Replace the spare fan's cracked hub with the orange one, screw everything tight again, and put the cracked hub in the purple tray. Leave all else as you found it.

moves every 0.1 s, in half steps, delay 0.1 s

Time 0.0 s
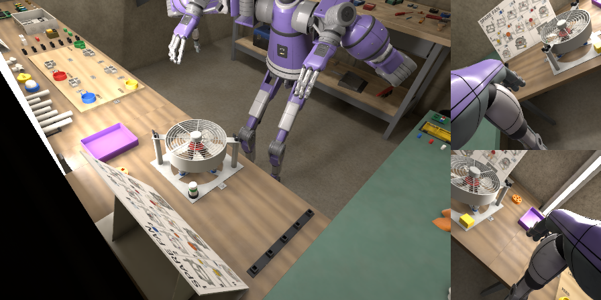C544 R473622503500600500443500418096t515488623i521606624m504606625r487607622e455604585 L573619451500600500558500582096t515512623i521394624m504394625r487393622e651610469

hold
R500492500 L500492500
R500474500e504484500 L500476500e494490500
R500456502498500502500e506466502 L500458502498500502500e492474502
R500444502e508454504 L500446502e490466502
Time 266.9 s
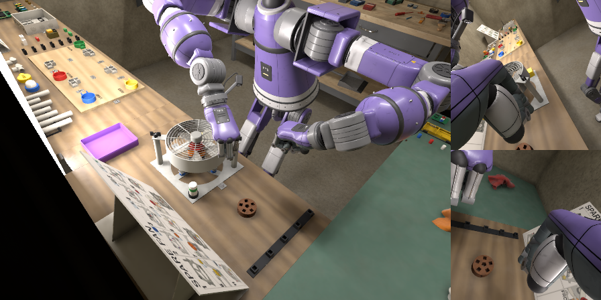C544 R512633380507599491530489405000t521544581i518547624m506544574r490540566e461561469 L551633387492598516572517433000t521456581i518452625m506457575r490460566e630584396

R570554458508504508500e553586443 L576492424488482491500
R547578472508504506500e542600458 L574492426488484493500
R525598485508504506500e529612475 L576494426488484493500
R508598494504504506500e518608491 L571492430490484493500
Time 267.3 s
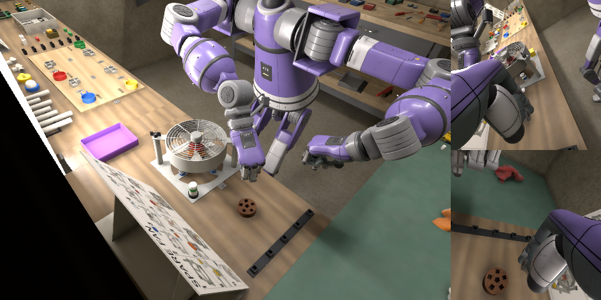C544 R525645373503600498528497404000t521544581i518547624m506544574r490540566e472577456 L567632371496600507580507441000t521456581i518452625m506457575r490460566e636585402

R500596500502504504500e514602501 L567492435490484493500
R500572500502502502500e512574505 L550494451492490494500
R500538500e506538504 L525498475
Re502512502
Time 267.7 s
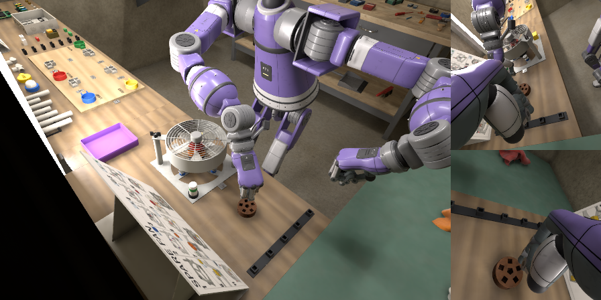C544 R525663373500600501526501403000t521544581i518547624m506544574r490540566e476599456 L580630358500600501586501448000t521456581i518452625m506457575r490460566e637585403

R498498500
hold
hold
hold
R500498502
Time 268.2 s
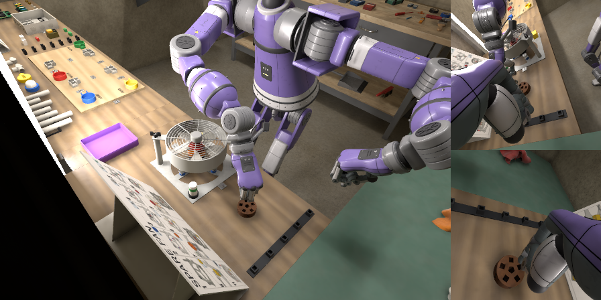C544 R525663373500600501526500403000t521544581i518547624m506544574r490540566e476599456 L579630358500600500586500448000t521456581i518452625m506457575r490460566e637585403

hold
hold
R502500500
hold
hold
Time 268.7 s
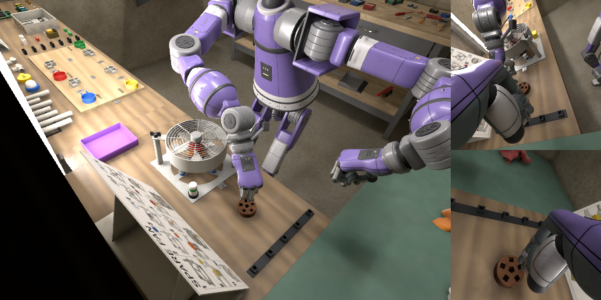C544 R525662373500600500526500403000t521544581i518547624m506544574r490540566e476598456 L579630358500600500586500448000t521456581i518452625m506457575r490460566e637585403

Rt500500506i499508502m500500503
Rt498494526i498525505m499504520
Rt496472541i501544503m499523541
Rt495449536i503546500m500547545
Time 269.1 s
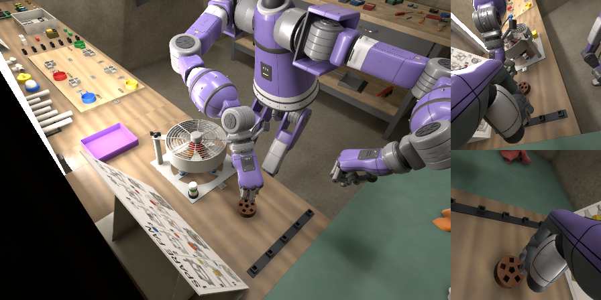C544 R525662373500600500526500403000t520543596i516560628m505544586r490540566e476599456 L579630358500600500586500448000t521456581i518452625m506457575r490460566e637585403

Rt496452519i504532497m500550530
Rt498468502i503521495m501538510
Rt499487497i504511497m501523501
hold
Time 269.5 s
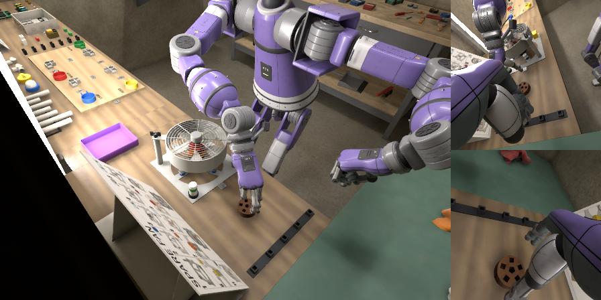C544 R525662373500600501526500403095t515490624i521601626m506600625r490540566e476599456 L579630358500600500586500448000t521456581i518452625m506457575r490460566e637585403

hold
Rt500499500
hold
hold
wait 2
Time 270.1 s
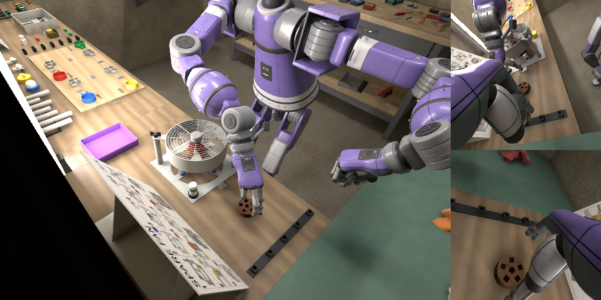C544 R525662373500600501526500403096t515488623i523606624m506606625r490540566e476599456 L579630358500600500586500448000t521456581i518452625m506457575r490460566e637585403

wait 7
R498518500t500509502i500496501m500496500e502522504
R498538500498500500500t500515502i500491501m500490500e506544508
R496552500t500516501i500488501m500488500e511556511
R496554498t500511500i501488500m500488500e515556511
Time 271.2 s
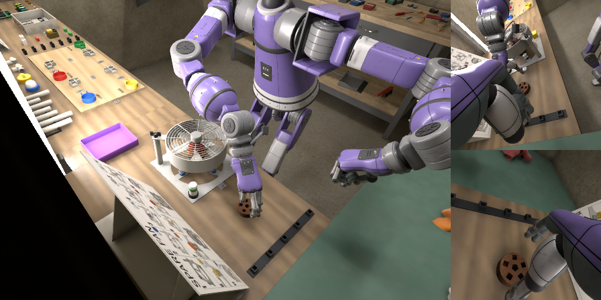C544 R525667373500600500526500403086t515498625i523599626m506600625r490540566e477603457 L579630358500600500586500448000t521456581i518452625m506457575r490460566e637585403

R498550500t500503500i501496500m500495500e517552511
R500542500t500501500i500496500m500495500e517546511
R500520500i500497500m500496500
R500510500t500501500
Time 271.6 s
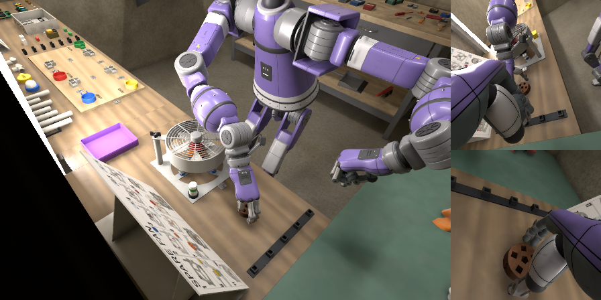C544 R525677373500600500526500403071t515505625i524591626m506591625r490540566e480613459 L579630358500600500586500448000t521456581i518452625m506457575r490460566e637585403

hold
Rt500502500i500498500m500498500
Rt500504500i500496500m500495500
Ri500496500
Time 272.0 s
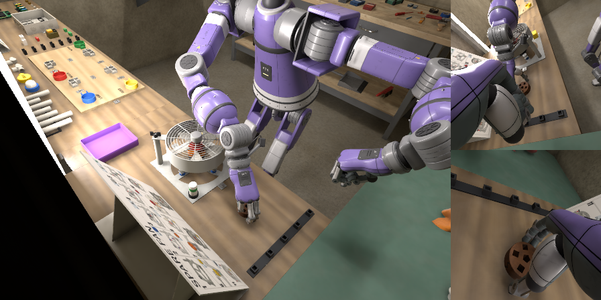C544 R525677373500600500526500403065t515507625i524587626m506586625r490540566e480614459 L579630358500600500586500448000t521456581i518452625m506457575r490460566e637585403

Rt500504500i500496500m500495500
Rt500504500i500495500m500495500
Rt500504500i500495500m500495500
Rt500504500i500495500m500495500
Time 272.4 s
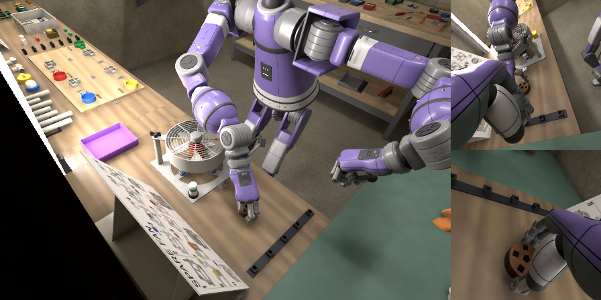C544 R525677373500600500526500403056t515511625i524582626m506581625r490540566e480614459 L579630358500600500586500448000t521456581i518452625m506457575r490460566e637585403

Rt500499500i500495500m500501500
Rt500507499i500497499m500497499r500500499
Rt501516498i499494499m500494498r500500497
Rt501524497i499491499m500490498
Rr500500497
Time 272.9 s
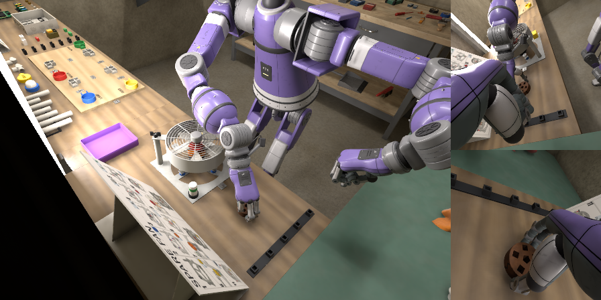C544 R524677373500600500526500403053t515512624i524580625m506579625r490540565e480614459 L579630358500600500586500448000t521456581i518452625m506457575r490460566e637585403

Rt501523497i499488499m500488498r500500497
Ri499487498
Rr500500497
R500494500
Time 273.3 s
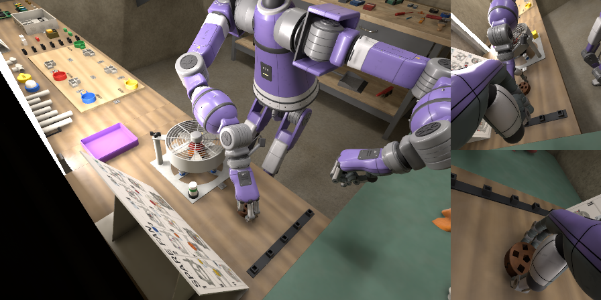C544 R524677373500600500526500403051t515513625i524579625m506579625r490540561e480614459 L579630358500600500586500448000t521456581i518452625m506457575r490460566e637585403

R500474500t502523496r500501497e494498502
R500448500
R500422500
R500406500r500501498
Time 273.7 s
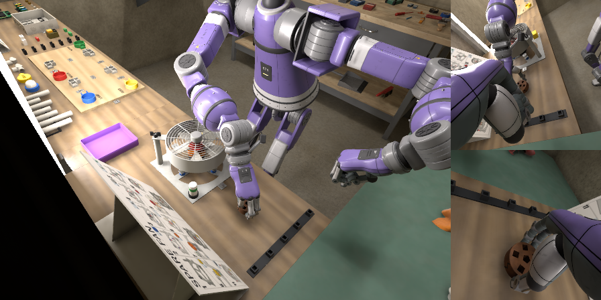C544 R524672373500600500526500403051t515512625i524579625m506579625r490541558e479613460 L579630358500600500586500448000t521456581i518452625m506457575r490460566e637585403

R500398500
R498392500e481438489
R490390506r500501499e474424493
R477398513e464416502
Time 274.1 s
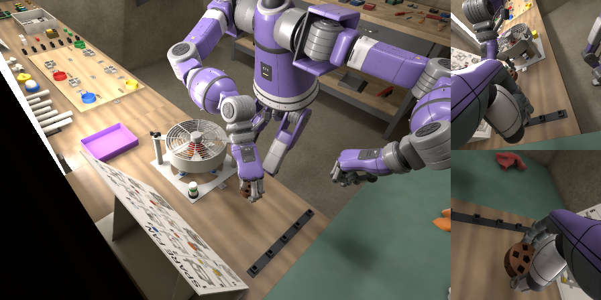C544 R524651373500600499526499403051t515512625i524579625m506579625r490542556e475603458 L579630358500600500586500448000t521456581i518452625m506457575r490460566e637585403

R449418529e445432523
R426450540e434464541
R408472549500502500500e425486558
R402490553e427500564
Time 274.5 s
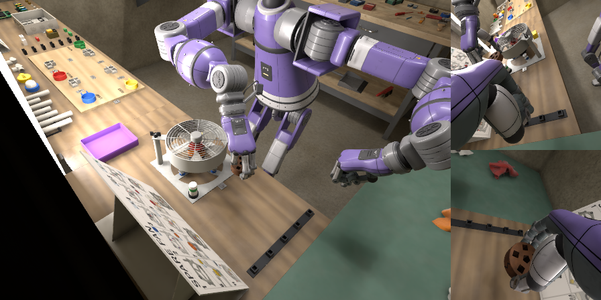C544 R513633379500600499526499403051t515512625i524579625m506579625r490543556e460590466 L579630358500600500586500448000t521456581i518452625m506457575r490460566e637584403

R402500553e431504569
R403502555e439514571
R403500555e446516575
R401500555
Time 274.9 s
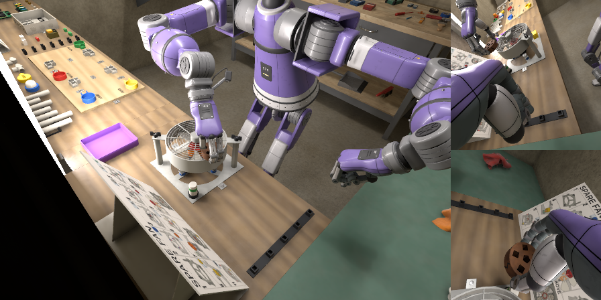C544 R493633391500600499525499403051t515512625i524579625m506579625r490543556e447592481 L579630358500600500586500448000t521456581i518452625m506457575r490460566e637585403

R400500553
R404502551
R404500553
R402500553
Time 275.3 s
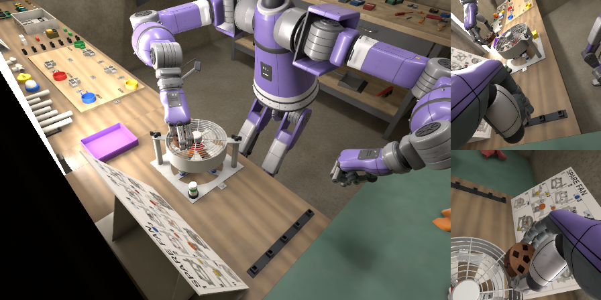C544 R475633400500600499525499403051t515512625i524579625m506579625r490543556e441593493 L579630358500600500586500448000t521456581i518452625m506457575r490460566e637585403

R402500553502502500500e477494569
R402500553
R402498553
R401500555
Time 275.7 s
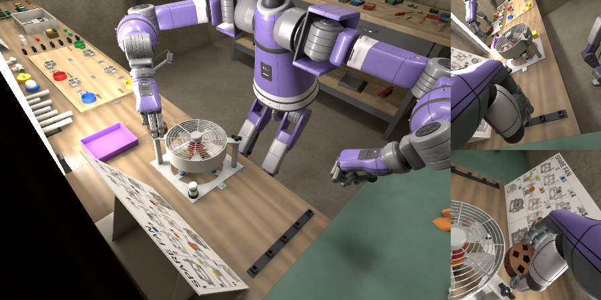C544 R455633412500600500524500403051t515512625i524579625m506579625r490543556e436593507 L579630358500600500586500448000t521456581i518452625m506457575r490460566e637584403

R402500553
R402500553
R404502553e496494540
R404502553500502502500
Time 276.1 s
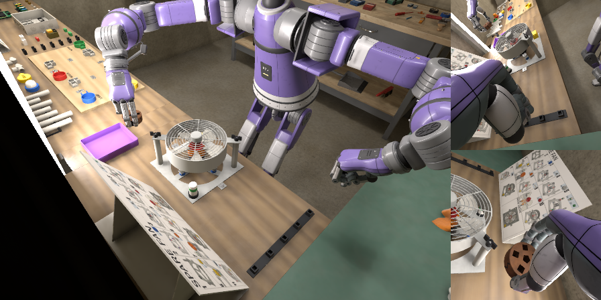C544 R434633423501600500524500403051t515512625i524579625m506579625r490543556e434594519 L579630358500600500586500448000t521456581i518452625m506457575r490460566e637584403

R404502553
R406510553
R418538546
R434566535
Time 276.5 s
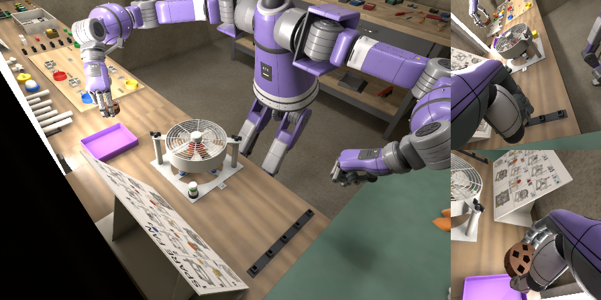C544 R414634435500600500524500403051t515512625i524579625m506579625r490543556e434594525 L579630358500600500586500448000t521456581i518452625m506457575r490460566e637585403

R461588522
R482596509t503523496i498489498r500501500e506532496
R496594502
R498576500
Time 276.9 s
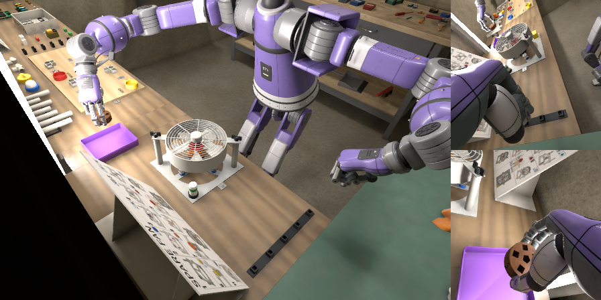C544 R405650440500600500524500403051t515512625i524579625m506579625r490543556e435600524 L579630358500600500586500448000t521456581i518452625m506457575r490460566e637585403

R500546500
hold
hold
hold
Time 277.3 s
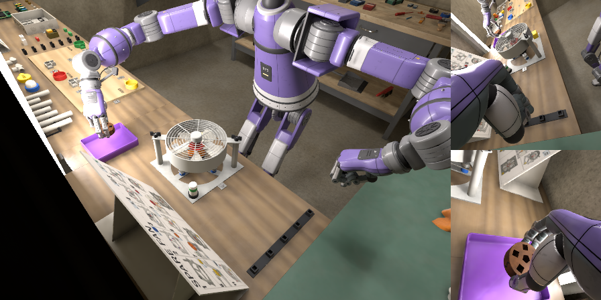C544 R405661440500600500524500403051t517513625i524579625m506578625r490543556e436604523 L579630358500600500586500448000t521456581i518452625m506457575r490460566e637585403

hold
R504520498t500523496
R506544498
R506558498
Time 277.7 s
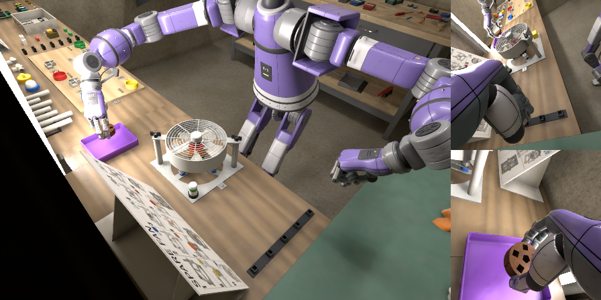C544 R405664440500600500524500403051t517513625i524579625m506578625r490543556e436605523 L579630358500600500586500448000t521456581i518452625m506457575r490460566e637585403

R502556498
R502548498
R500538500
R500520500
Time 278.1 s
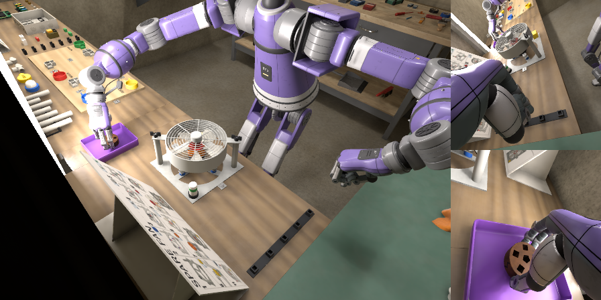C544 R406675439500600500524500403051t516513625i524579625m506579625r490543556e438610521 L579630358500600500586500448000t521456581i518452625m506457575r490460566e637585403

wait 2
Rt500517498i499491499m500491498
Rt500506500i500497500m500497500 L500500500
Rt500499500i500501500m500501500
Rt500499500i500502500
Rt500499500i500502500m500502500
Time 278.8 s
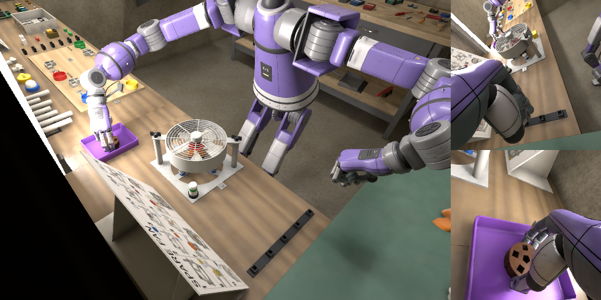C544 R406676439500600500524500403054t516511625i524580625m506580625r490543556e439612520 L579630358500600500586500448000t521456581i518452625m506457575r490460566e637585403

Rt500498500i500502500m500502500
Rt500495500i500505500m500507500r500499502
Rt500492500i500507500m500509500r500499505
Rm500507500r500499505
Rt499498500r500499505
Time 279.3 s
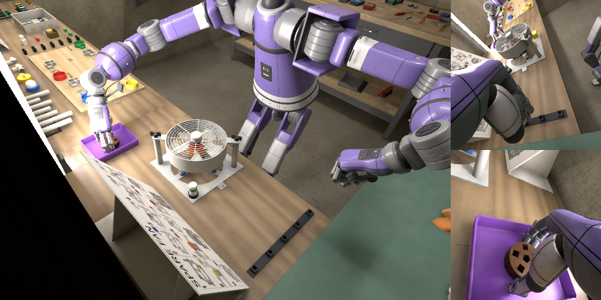C544 R406676439500600500524500403070t516503625i524587625m506589625r490542560e439612520 L579630358500600500586500448000t521456581i518452625m506457575r490460566e637585403

R500496500r500499505
R500476500i500501500r500499504
R500452500t500501500r500499503
R502428502r500499502e487462519
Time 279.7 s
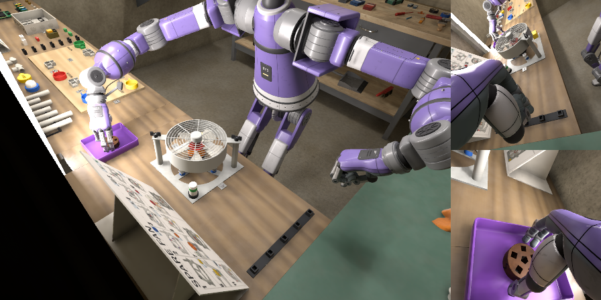C544 R406671439500600500524500403070t515504625i524589625m506589625r490541565e438610521 L579630358500600500586500448000t521456581i518452625m506457575r490460566e637585403

R508418506e487456525
R513406513e488454535
R519404519
R525402523
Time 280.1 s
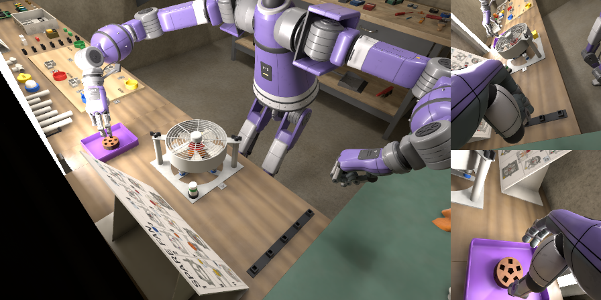C544 R408656441499600500524500403070t515504625i524589625m506589625r490540566e436603526 L579630358500600500586500448000t521456581i518452625m506457575r490460566e637584403

R527402525
R527404527
R525412525
R517444515
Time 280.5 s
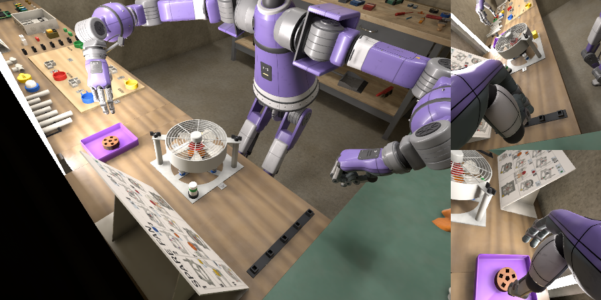C544 R413635446499600500523500403070t515504625i524589625m506589625r490540566e435595535 L579630358500600500586500448000t521456581i518452625m506457575r490460566e637584403

hold
hold
hold
R500500500
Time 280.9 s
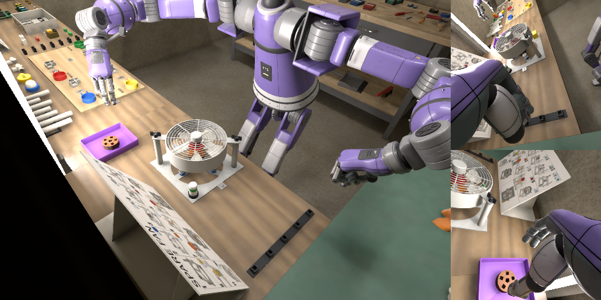C544 R415631448500600500524500403070t515504625i524589625m506589625r490540566e435592537 L579630358500600500586500448000t521456581i518452625m506457575r490460566e637584403

hold
hold
hold
hold
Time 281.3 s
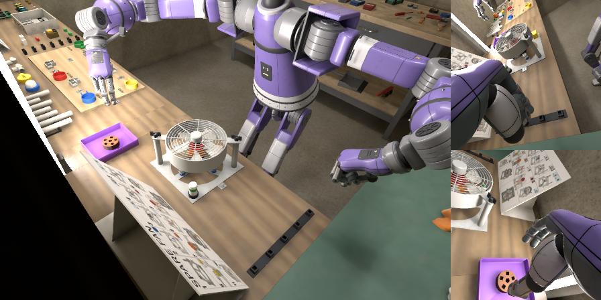C544 R415631448500600500524500403070t515504625i524589625m506589625r490540566e435592537 L579630358500600500586500448000t521456581i518452625m506457575r490460566e637584403

hold
hold
hold
hold
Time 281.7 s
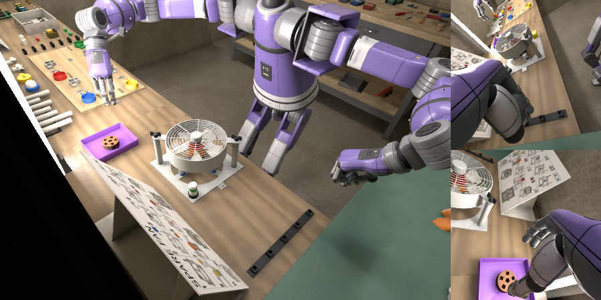C544 R415631448500600500524500403070t515504625i524589625m506589625r490540566e435592537 L579630358500600500586500448000t521456581i518452625m506457575r490460566e637584403

done
